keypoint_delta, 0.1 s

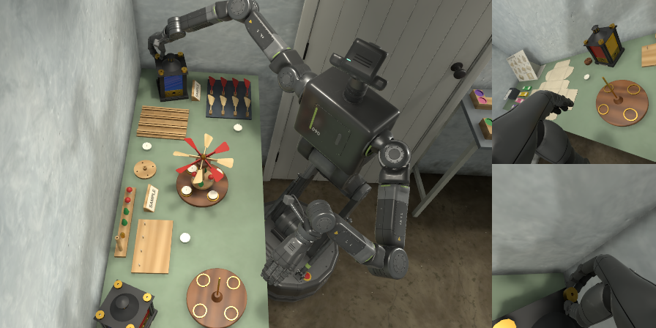R -256 1343 1507, 0 100 0, -81 0 59, 17, tips 13 31 124, 23 62 125, 6 63 125, -10 43 56, -22 42 51. L 224 1234 514, 0 100 0, 74 0 67, 96, tips 15 12 123, 21 -106 124, 4 -106 125, -13 -107 122, -28 -104 102. Base. Camera 1521, 8 81 57, 99 -10 0

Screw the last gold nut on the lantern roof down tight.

R499499501483501501518501495t502508498i499497499m500496498r500499500l500500500 L500500500500500499500500499 B500500500
